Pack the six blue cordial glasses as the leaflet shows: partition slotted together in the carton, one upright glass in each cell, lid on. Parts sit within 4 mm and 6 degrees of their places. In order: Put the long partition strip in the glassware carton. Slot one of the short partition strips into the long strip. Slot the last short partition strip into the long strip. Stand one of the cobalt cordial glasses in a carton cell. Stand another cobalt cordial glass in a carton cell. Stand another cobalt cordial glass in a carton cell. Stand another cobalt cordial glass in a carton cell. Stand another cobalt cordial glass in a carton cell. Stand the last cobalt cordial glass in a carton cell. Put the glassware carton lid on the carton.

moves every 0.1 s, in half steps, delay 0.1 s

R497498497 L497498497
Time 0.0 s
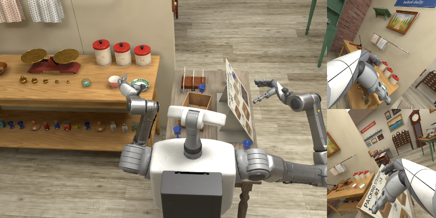C542 R595773584415543529526486596104t509490633i525612635m507613635r489613631e654819490 L449769610536532587589517457104t509510633i525388635m507387635r489387631e443845549

R497496497 L497496497
R497488497e500492503 L499490498e502492499
R499478498e500482503 L499482498e500484497
R497470497e498472501 L497472497e499474496
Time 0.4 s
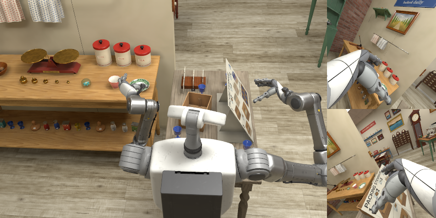C542 R595771584414543529526487596104t509490633i525612635m507613635r489613631e654817490 L449768611536532587588517457104t509510633i525388635m507387635r489387631e443843549

R497462497e498464501 L497462497e500466497
R496454498e500456503 L496454498e500456500
R497446500e502450506 L496446498e501450507
R497446497e502450506 L497446497e502450509
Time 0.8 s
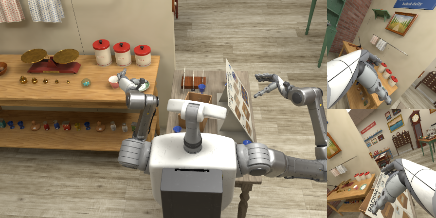C542 R595763584414543529526487596104t509490633i525612635m507613635r489613631e654808491 L449758610536532587588517457104t509510633i525388635m507387635r489387631e443834550

R497448497e501452504 L497448497e502452506
R497452497e500456503 L497454497e500456500
R497454497e498458504 L497456497e499458498
R497454497e498458504 L497456497e500458500
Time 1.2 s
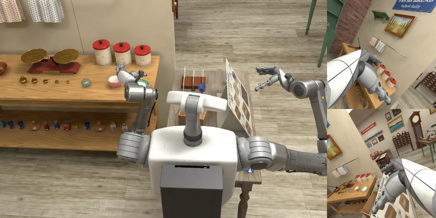C542 R595753584414543529526487596104t509490633i525612635m507613635r489613631e655799491 L449749610536532587588517457104t509510633i525388635m507387635r489387631e443824551

R496456498e500458503 L499456498e502458499
R499458498e498458501 L499458498e502460496
R499456498e498458501 L496456498e500460497
R497452497e498456504 L497452497e500456500
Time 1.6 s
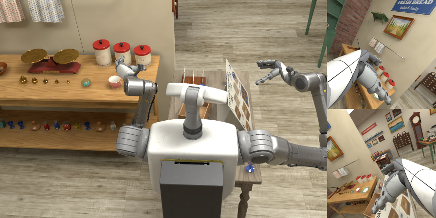C542 R595744584414543529526487596104t509490633i525612635m507613635r489613631e655790491 L449740610536532587588517457104t509510633i525388635m507387635r489387631e443815551

R496454498e500456503 L497454497e499458498
R497452497e500456503 L497454497e500458500
R497456497e500458503 L496458498e500460497
R497456497e498460501 L497458497e500460497
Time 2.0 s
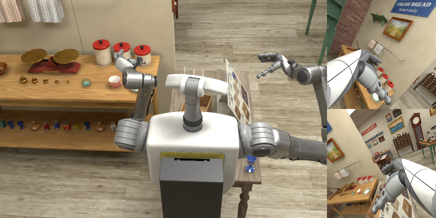C542 R595734584414543529526487596104t509490633i525612635m507613635r489613631e655780491 L449730610536532587588517457104t509510633i525388635m507387635r489387631e443806551

R497456497e500458503 L497458497e500460497
R497456497e500460503 L497458497e500460497
R497456497e498458504 L496456498e500460497
R496454498e498456504 L496454498e500456500
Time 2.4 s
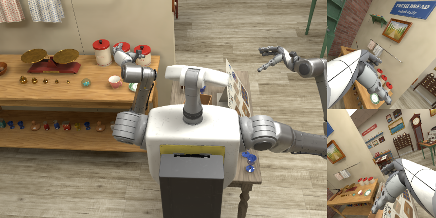C542 R595726584414543529526487596104t509490633i525612635m507613635r489613631e655772491 L449722610536532587588517457104t509510633i525388635m507387635r489387631e443797550

R496454498e500456503 L497454497e500456500
R497454497e500458503 L497456497e502458499
R497454497e500458503 L497456497e500458497
R497456497e500458503 L497456497e500460497
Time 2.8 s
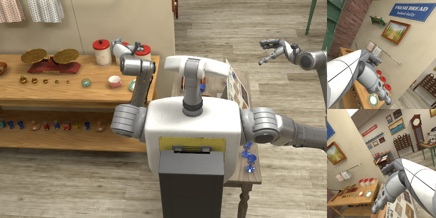C542 R595717584414543529526487596104t509490633i525612635m507613635r489613631e655763491 L449713610536532587588517457104t509510633i525388635m507387635r489387631e443788551

R497456497e500458503 L497456497e500458497
R497456497e498458501 L497458497e500460497
R497462497e496462501 L497462497e501464492
R496470498e494470500 L497470497e498472486
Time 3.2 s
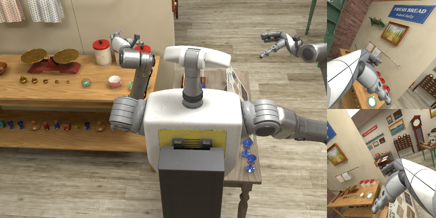C542 R595708584414543529526487596104t509490633i525612635m507613635r489613631e654754490 L449704610536532587589517457104t509510633i525388635m507387635r489387631e443779550

R496480498e496480501 L496480498e499482490
R497490497 Le499494496
hold
hold
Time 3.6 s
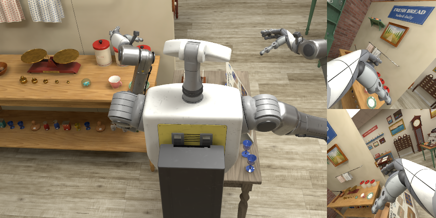C542 R595706584414543529526487596104t509490633i525612635m507613635r489613631e654752490 L449702610536532587589517457104t509510633i525388635m507387635r489387631e443777548

hold
hold
hold
B499502497
L497498497 B498507490
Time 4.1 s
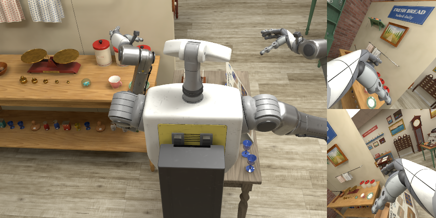C542 R595706584414543529526487596104t509490633i525612635m507613635r489613631e654752490 L449702610536532587588517457104t509510633i525388635m507387635r489387631e443777549

B496513481
B494519472
B492526464
B491531456
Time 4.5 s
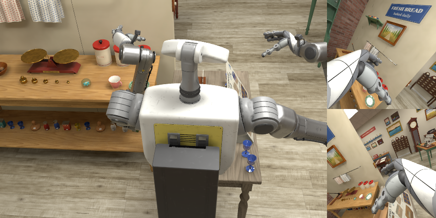C542 R597706578416543535532487594104t509490633i525612635m507613635r489613631e648751477 L452702613542532585586517451104t509510633i525388635m507387635r489387631e442777552

B489537448
B488541441
B487546434
B487549429
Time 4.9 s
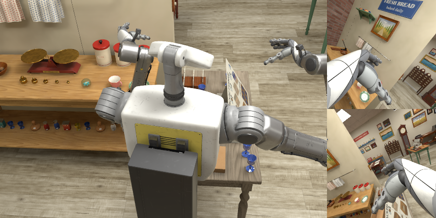C542 R598706560423543547546487588104t509490633i525612635m507613635r489613631e632752452 L460702617554532577577517439104t509510633i525388635m507387635r489387631e441777559

B486554423
B486556420
B485558417
B485560415
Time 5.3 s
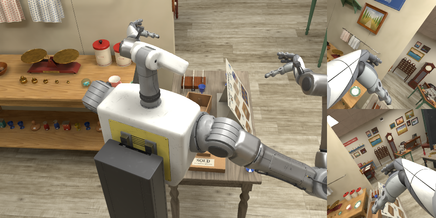C542 R595706535435543563564486575104t509490633i525612635m507613635r489613631e604752421 L474702621570532564562517423104t509510633i525388635m507387635r489387631e442777569

B484561414
B484561414
B484560414
B485559415
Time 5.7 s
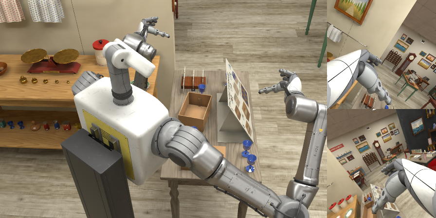C542 R585706509453543577581486557104t509490633i525612635m507613635r489613631e566752396 L489702622584532544541517410104t509510633i525388635m507387635r489387631e446777580

B486558417
R497498503 B486555422
B486552426
B487548431
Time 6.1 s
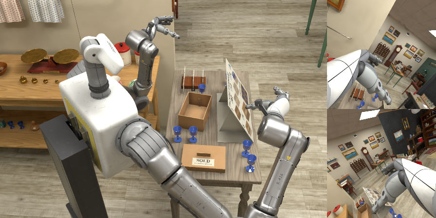C542 R571706488472543586592487537104t509490633i525612635m507613635r489613631e527752383 L503702620592532524519517403104t509510633i525388635m507387635r489387631e451777588

B488544437
B489539444
B490534451
B491529458
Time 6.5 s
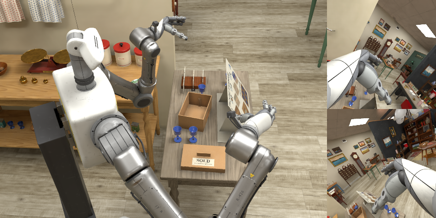C542 R557706474488543590597486520104t509490633i525612635m507613635r489613631e497752378 L513702616594532507502517402104t509510633i525388635m507387635r489387631e457777593

B493523467
B495516476
B497510485
B499505493
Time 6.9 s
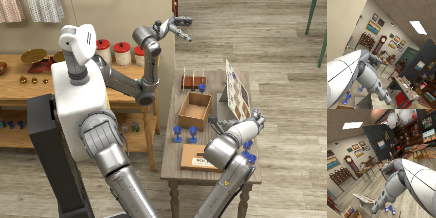C542 R549706468496543590598486511104t509490633i525612635m507613635r489613631e483752378 L518702614595532499493517402104t509510633i525388635m507387635r489387631e459777595

B499505493
B498511484
B498520472
B498529460
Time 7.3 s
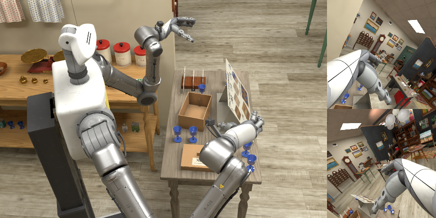C542 R547707465499542591599487508104t509490633i525612635m507613635r489613631e475751378 L522702611594533495489518402104t509510633i525388635m507387635r489387631e462777597

B497536449
B496543439
B496548432
B496553425
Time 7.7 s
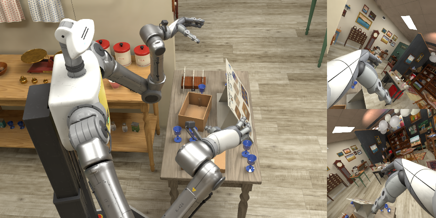C542 R534706459513543590599486493104t509490633i525612635m507613635r489613631e448751384 L531702607593532481474517405104t509510633i525388635m507387635r489387631e471777602

B496556420
B497558418
B497558418
B496556420
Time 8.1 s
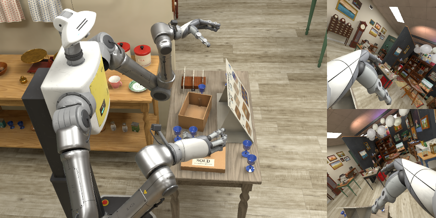C542 R513706452533543584594486470104t509490633i525612635m507613635r489613631e413751398 L545702597586532460453517413104t509510633i525388635m507387635r489387631e486777605

B496554424
B497550429
B497545436
B497538445
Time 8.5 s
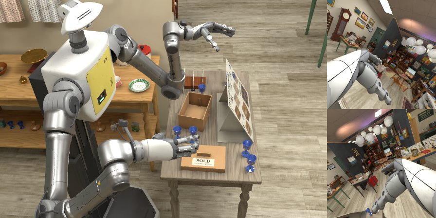C542 R494706449550543575586486451104t509490633i525612635m507613635r489613631e385752418 L556702584575532443436517425104t509510633i525388635m507387635r489387631e499777605

B497532455
B497524466
B498515479
B499506491
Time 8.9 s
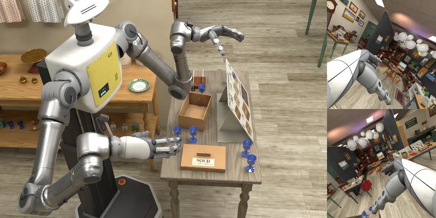C542 R483706450559543569579486441104t509490633i525612635m507613635r489613631e373752430 L561702577568532434427517433104t509510633i525388635m507387635r489387631e505777604

hold
hold
hold
hold
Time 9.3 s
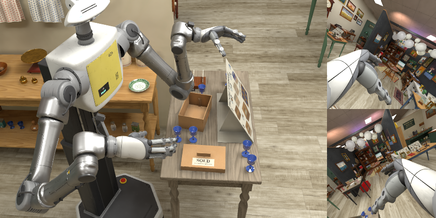C542 R482706449559543568579487440104t509490633i525612635m507613635r489613631e372752430 L561702575567532434427517434104t509510633i525388635m507387635r489387631e506777604

hold
hold
hold
hold
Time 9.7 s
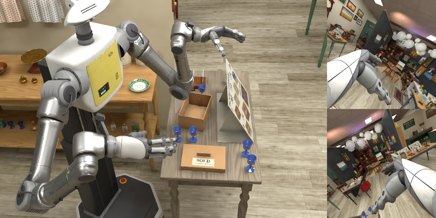C542 R482706450559543568579486440104t509490633i525612635m507613635r489613631e373752430 L561702576568532434427517434104t509510633i525388635m507387635r489387631e506777604

hold
Li499500500m500507500r500502500
Li496500500m499528494r499521500
Li493500500m499554474r499555485
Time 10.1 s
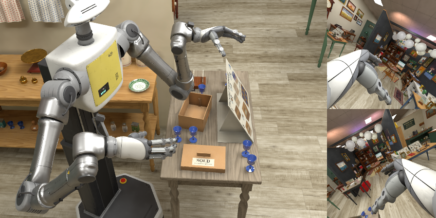C542 R482706450559543568579487440104t509490633i525612635m507613635r489613631e373752430 L561702576568532434427517434104t509510633i524387635m506392635r489389631e506777604

Li493500500m500554451r500562458
Lr501543444
Lr502515458
Lm501502492
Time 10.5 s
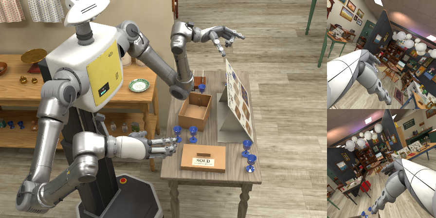C542 R482706450559543568579487440104t509490633i525612635m507613635r489613631e373752430 L561702576568532434427517434074t509510633i517388634m506452588r488456582e506777604

Lm501501494r501500494
hold
hold
L506504516503500497500t501497501i500506502
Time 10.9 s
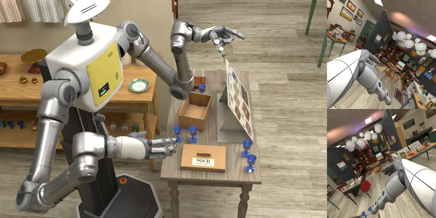C542 R482706450559543568579487440104t509490633i525612635m507613635r489613631e373752430 L561702576568532434427517434073t509510633i517388634m507453581r490457571e506777604

L515510532506498495500t501493501i500510502
L523528554512494492500t502490501i500512501
L528546568517490493500t502490500i500511500
L528562577524486495500t502491499i500509499e446544596
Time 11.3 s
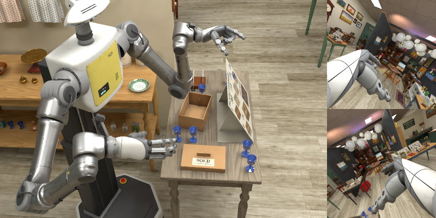C542 R482706450559543568579487440104t509490633i525612635m507613635r489613631e373752430 L565706583570534438429524434058t510501634i517400636m507453580r490457571e500783615

L522568579529486496500t502491500i500509500e438540599
L513572579533486498500t502490500i500510500e431534598
L506574580534488499500t502490500i500510500e427528593
L499576578534490502500t502490500i500511500e423522591
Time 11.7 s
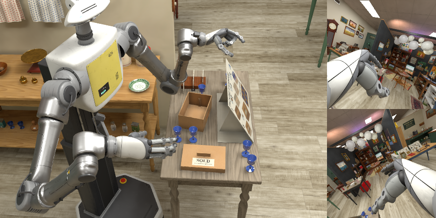C542 R482706450559543568579487440104t509490633i525612635m507613635r489613631e373752430 L569721599576544453436540434040t512489634i517412636m507453580r490457571e487790636

L493576578535492504500t502490500i500511500e419516590
L489574579537492505500t501492500i499511500e418508585
L486576578536492508500t501493500i499505500e417502584
L482576577535494509500t501492501i500506500e415494579
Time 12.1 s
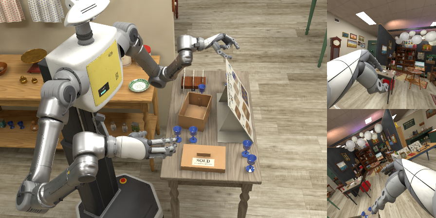C542 R482706450559543568579487440104t509490633i525612635m507613635r489613631e373752430 L568737616577557471439554443022t514478634i516426636m507453580r490457571e470792654

L478574575536496511500t501491501e414488578
L474572576536498511500t501492498i502513497m500500499r500500499e416484574
L471572576535498512500t500499500i500501500m499500500r499500500e416478568
L468572576534498515500t500498499i500501499e418472564
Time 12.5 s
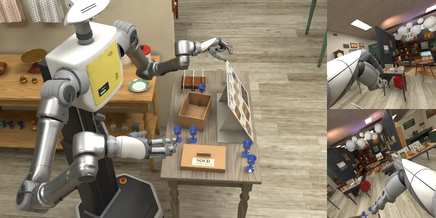C542 R482706450559543568579487440104t509490633i525612635m507613635r489613631e373752430 L563753632573568489435563457007t516468634i517435634m507453580r490457571e451788670

L465570576534500515500t500500501i499495501r500500501e421466561
L465572576533500516500t500499500e423464557
L462570575533500516500
L460568575533500519500
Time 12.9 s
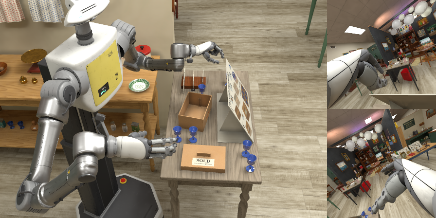C542 R482706450559543568579487440104t509490633i525612635m507613635r489613631e373752430 L556769648565576507428564472010t515468634i517431635m506453580r489457572e435781682

L458568574531502520500
L458568574530502519500e441450541
L457568575528502520500e444450539
L455566576528502520500e450452534
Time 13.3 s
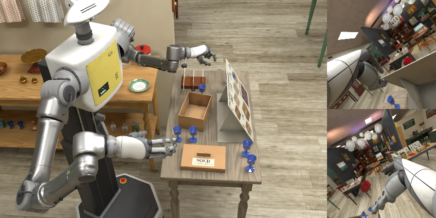C542 R482706450559543568579487440104t509490633i525612635m507613635r489613631e373752430 L548783664554580524420558487010t515468634i517431635m506453580r489457572e422771690

L454566575527504522500
L454566572525504523500
L453566573525504523500
L451568572525504523500e470458521
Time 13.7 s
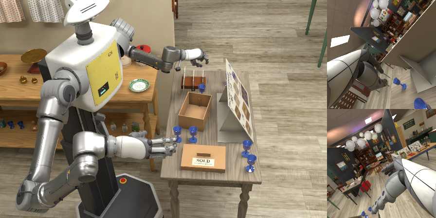C542 R482706450559543568579487440104t509490633i525612635m507613635r489613631e373752430 L538797680542582539411546500010t515468634i517431635m506453580r489457572e412762696

L450568573525504523500e475460520
L450568573523504523500e480464517
L451566572520504523500
L452568569521504524500
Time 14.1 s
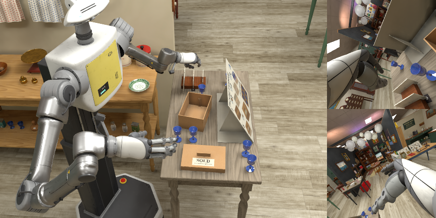C542 R482706450559543568579487440104t509490633i525612635m507613635r489613631e373752430 L527812696531580552405530510010t515468634i517431635m506453580r489457572e408755699

L450570568520504523500
L455568561517504522500
L461562553514502519500e504492507
L472552541510502515500
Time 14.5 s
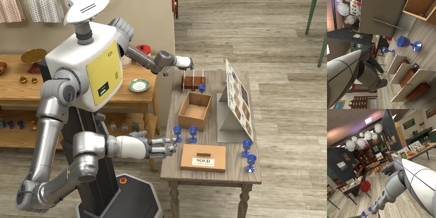C542 R482706450559543568579487440104t509490633i525612635m507613635r489613631e373752430 L518826709520576562402513515010t515468634i517431635m506453580r489457572e407753700

L480540528506502510500
L489522515
L494506505501500502500
hold
